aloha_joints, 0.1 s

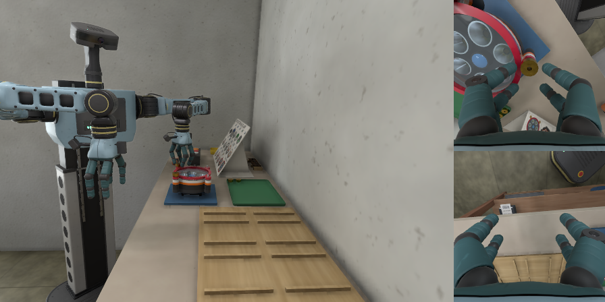R joints 103 41 -99 95 -81 88 102, 501 -163 162, 2 0 -100, -66 75 -1, 87, tips 19 -52 131, 19 52 131, -19 52 131, -19 -52 131. L joints 98 73 -97 138 -88 89 -116, 335 228 124, 0 0 -100, -100 0 0, 35, tips 18 26 131, 19 -26 131, -19 -25 131, -19 25 131. Torso joints 702. Base. Camera 1146 -446 422, -62 75 -23, 76 65 5
[1.710, 1.274, -1.694, 2.404, -1.537, 1.546, -2.019, 0.31, 0.018, 0.026, 0.131, 0.019, -0.026, 0.131, -0.019, -0.025, 0.131, -0.019, 0.025, 0.131, 1.799, 0.707, -1.730, 1.659, -1.411, 1.531, 1.786, 0.78, 0.019, -0.052, 0.131, 0.019, 0.052, 0.131, -0.019, 0.052, 0.131, -0.019, -0.052, 0.131, 0.702, 0.000, 0.000, 0.000]

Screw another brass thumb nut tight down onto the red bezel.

[1.717, 1.288, -1.713, 2.449, -1.546, 1.536, -1.307, 0.32, 0.019, 0.026, 0.131, 0.019, -0.026, 0.131, -0.019, -0.025, 0.131, -0.019, 0.025, 0.131, 1.794, 0.707, -1.733, 1.659, -1.415, 1.526, 1.786, 0.79, 0.019, -0.052, 0.131, 0.019, 0.052, 0.131, -0.019, 0.052, 0.131, -0.019, -0.052, 0.132, 0.704, 0.000, 0.000, 0.000]
